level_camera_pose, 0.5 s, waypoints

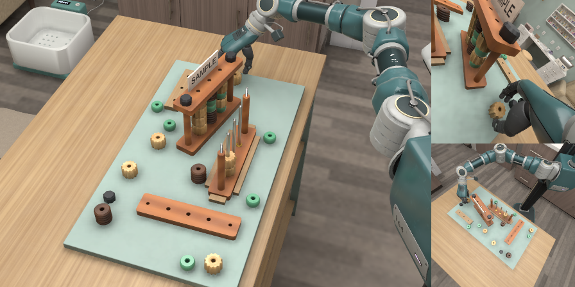R 54 1008 1255, 0 100 0, -97 0 -24, 47, tips 15 17 125, 24 79 126, 6 78 126, -10 41 66, -21 39 60. Base. Camera 1064, 0 72 69, 100 0 0
R513752564500600500403500476047t500500500i500500500m500500500r500500500l500500500 B500500500

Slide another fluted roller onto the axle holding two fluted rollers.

R513755564500600500403500476019t500506500i500487500m500488500
